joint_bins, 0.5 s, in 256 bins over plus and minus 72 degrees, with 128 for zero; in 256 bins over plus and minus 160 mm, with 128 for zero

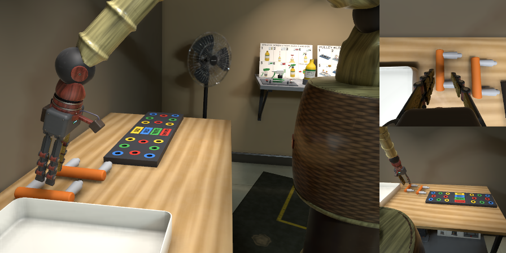R joints -28 65 4 66 -22 28 37, 787 350 90, 34 -2 -94, 15 -99 8, 47. Torso joints 364. Base. Camera 277 953 444, 24 -92 -31, -96 -27 3

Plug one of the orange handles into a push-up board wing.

127 132 127 123 128 131 133 90 128 128 128 128
